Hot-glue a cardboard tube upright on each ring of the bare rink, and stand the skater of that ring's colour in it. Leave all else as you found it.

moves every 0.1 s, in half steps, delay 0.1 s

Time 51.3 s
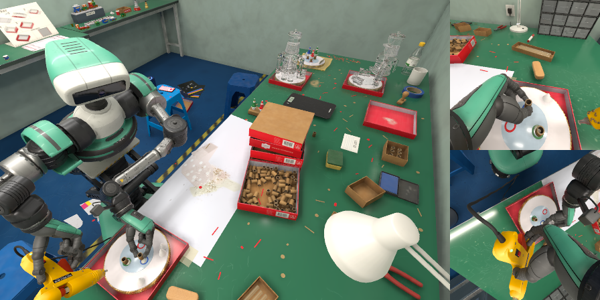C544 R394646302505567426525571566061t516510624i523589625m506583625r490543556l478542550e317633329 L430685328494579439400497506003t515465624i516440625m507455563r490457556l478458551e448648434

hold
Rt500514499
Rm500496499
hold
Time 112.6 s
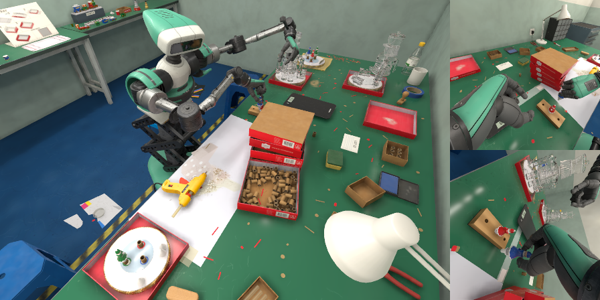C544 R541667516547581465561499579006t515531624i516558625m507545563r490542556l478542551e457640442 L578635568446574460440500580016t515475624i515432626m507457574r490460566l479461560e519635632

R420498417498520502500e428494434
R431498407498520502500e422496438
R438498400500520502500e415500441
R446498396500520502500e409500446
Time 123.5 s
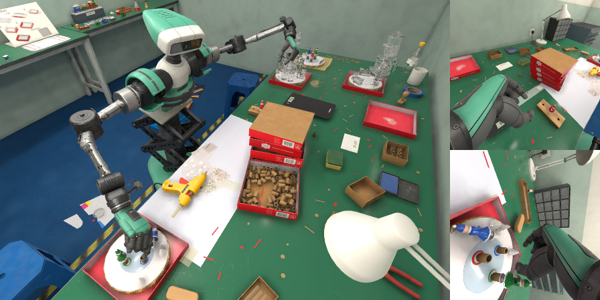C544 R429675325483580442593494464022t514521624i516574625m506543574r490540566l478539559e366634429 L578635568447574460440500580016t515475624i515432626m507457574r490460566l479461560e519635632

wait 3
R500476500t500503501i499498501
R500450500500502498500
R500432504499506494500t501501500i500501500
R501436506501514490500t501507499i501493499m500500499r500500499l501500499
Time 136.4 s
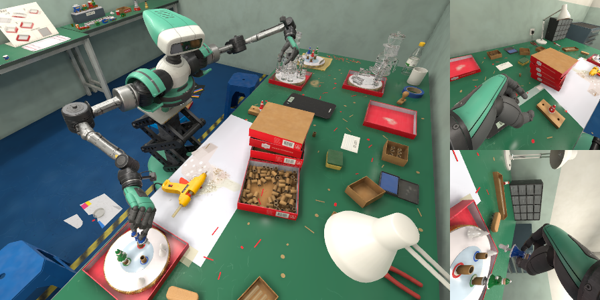C544 R431662332479556420588476460007t517531625i516561626m506545563r490543556l478542551e357629436 L578635568447574460440500580016t515475624i515432626m507457574r490460566l479461560e519635632

R494498487483476526500
R494508487485476526500
R497516488486478522500
R499532492490486515500
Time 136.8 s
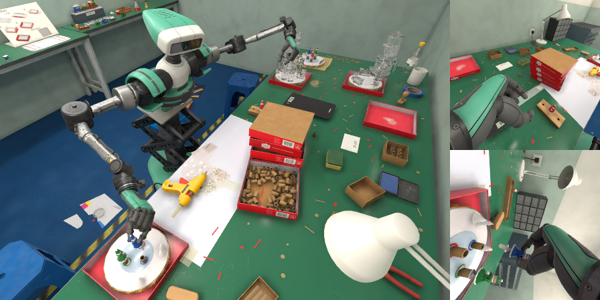C544 R430662329484543411597490477007t517531625i516561626m506545563r490543556l478542551e357629436 L578635568447574460440500580016t515475624i515432626m507457574r490460566l479461560e519635632

R498542496495492509500
R500530498
hold
hold
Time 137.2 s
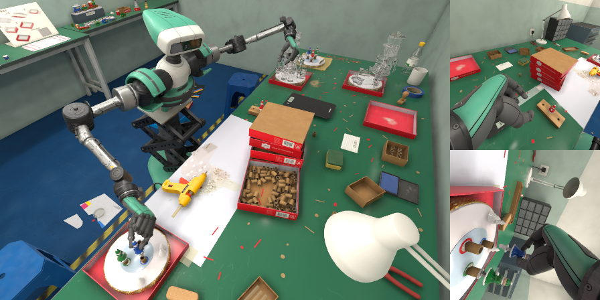C544 R430668328486541410598493481007t517531625i516561626m506545563r490543556l478542551e358630435 L578635568447574460440500580016t515475624i515432626m507457574r490460566l479461560e519635632

hold
R498506500500500504500
R498510498499500508500
R498512496499500508500
R500510496499500508500
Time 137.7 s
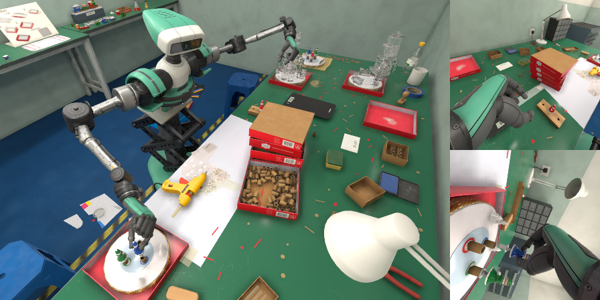C544 R430669328484540410598496481007t517531625i516561626m506545563r490543556l478542551e358630435 L578635568447574460440500580016t515475624i515432626m507457574r490460566l479461560e519635632

R500508498
hold
hold
hold
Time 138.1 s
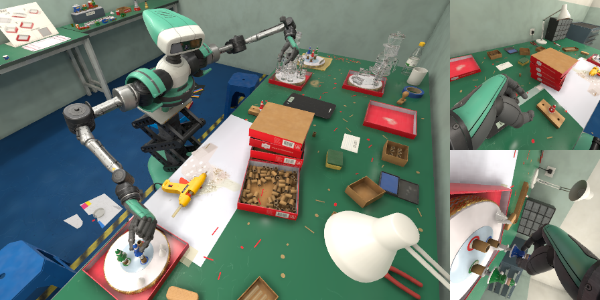C544 R430671327483539410598499481007t517531625i516561626m506545563r490543556l478542551e359630434 L578635568447574460440500580016t515475624i515432626m507457574r490460566l479461560e519635632

R500500500
R500504502
R500508502
R498510502t500517495i501486496
R498512500
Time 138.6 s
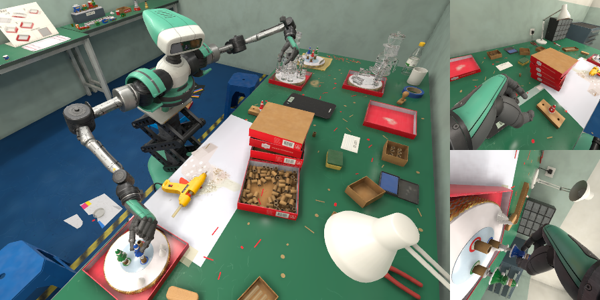C544 R430672328483539410598499481007t516531625i516561626m506545563r490543556l478542551e359631434 L578635568447574460440500580016t515475624i515432626m507457574r490460566l479461560e519635632

R500512500
R500510500i503484495
R500510500
R500510500
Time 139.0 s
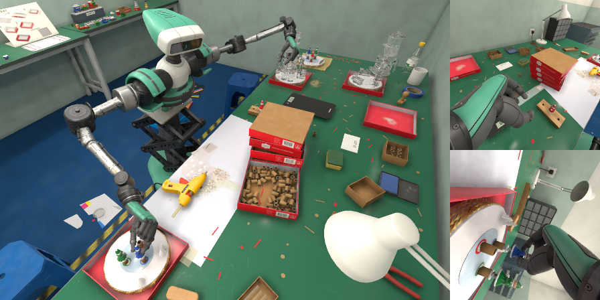C544 R430675328483539410598499481006t515532624i516562626m506545563r490543556l478542551e359631434 L578635568447574460440500580016t515475624i515432626m507457574r490460566l479461560e519635632

R500510500
R498508500
hold
hold
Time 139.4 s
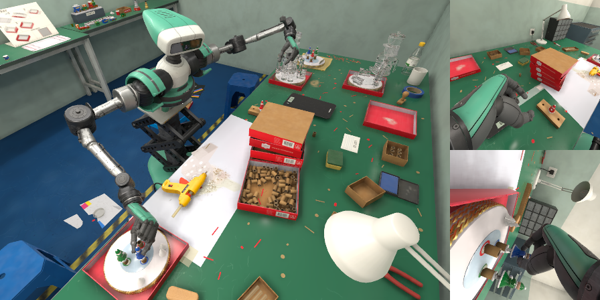C544 R430676328483539409598499481006t515532624i516562626m506545563r490543556l478542551e359632434 L578635568447574460440500580016t515475624i515432626m507457574r490460566l479461560e519635632

hold
Rt501508498i501492498
Rt501500500i500499500
Rt500499500i500501500
Rt500498500i500501500
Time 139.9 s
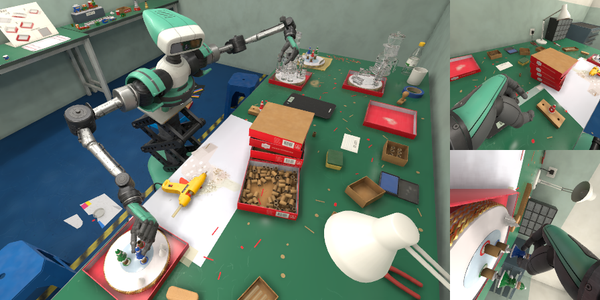C544 R430676328483539410598499481008t515531625i516563627m506545563r490543556l478542551e359632434 L578635568447574460440500580016t515475624i515432626m507457574r490460566l479461560e519635632

Rt500498500i500502500
Rt500498500i500503500
Rt500493500i499508499m500500503r500499504l501498502
Rm500500505l501498503
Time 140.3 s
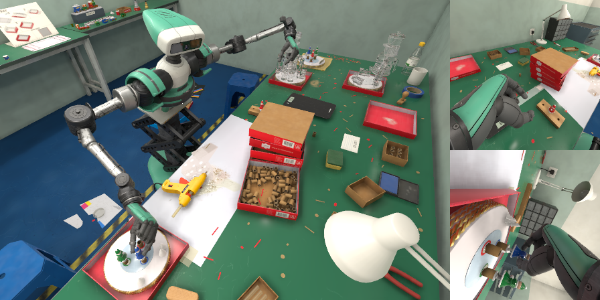C544 R430676328483539410598499481012t515528625i516566627m506545563r490543556l478542551e359632434 L578635568447574460440500580016t515475624i515432626m507457574r490460566l479461560e519635632

Ri499504499m500498508r500498507l500498506
Rm500499507l500499504
Rm500500506r500500504
Rm500500502r500500502l501500502
